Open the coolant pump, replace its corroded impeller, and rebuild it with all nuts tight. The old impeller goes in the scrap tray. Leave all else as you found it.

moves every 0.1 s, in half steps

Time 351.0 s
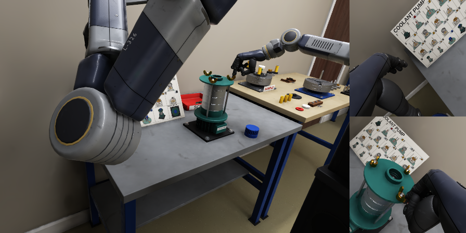C525 R566557482472596505414472544000t521544580i516555626m506544575r490540566l478539560e661525419 L456537401500600500541500409096t515512623i521394624m504394625r487393622l472396602e474537319

Ri502489497
Ri502489496
Ri502488496
Ri502489496
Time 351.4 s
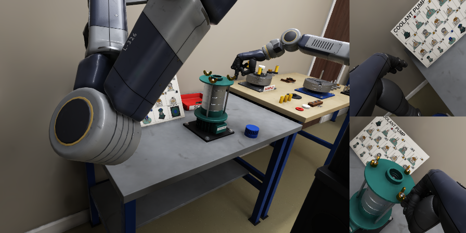C525 R566557482472596505414472543000t521544580i517546624m506544575r490540566l478539560e661525419 L456537401500600500541500409096t515512623i521394624m504394625r487393622l472396602e474537319

Ri501493497
R496498497i501493497
R493500513
R495490521i501495498
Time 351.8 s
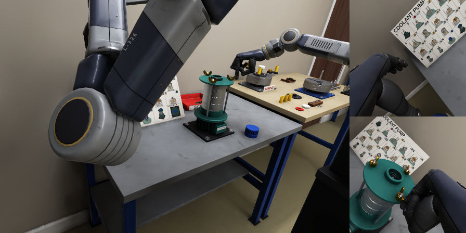C525 R566557483471596505414472543000t521543581i518541622m506544575r490540566l478539560e661525420 L456536401500600500541500409096t515512623i521394624m504394625r487393622l472396602e474537319

R497466513i500498499
R500446504i500502501e509472522
R501438497i500503501e512468523
R503448496i500502501e507474519
